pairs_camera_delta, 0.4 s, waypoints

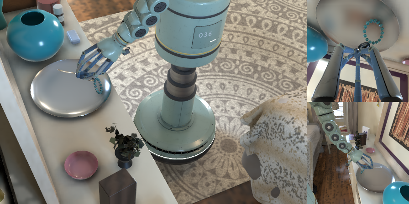R -262 -96 1647, -71 58 40, -16 42 -89, 0, tips 0 -4 190, -11 3 180, 2 2 189, -6 8 193, -10 -3 193. Camera 1275, 6 -66 -75

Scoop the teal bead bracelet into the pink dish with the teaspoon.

position x=-7 y=+8 z=+9 rotation rx=-4.1 ry=+9.9 rz=-11.1 grip=+1 thumb thumb_x=+0 thumb_y=+14 thumb_z=-6 index index_x=+18 index_y=-6 index_z=+9 middle middle_x=-1 middle_y=-3 middle_z=-1 ring ring_x=+10 ring_y=-14 ring_z=-6 little little_x=+16 little_y=+5 little_z=-6
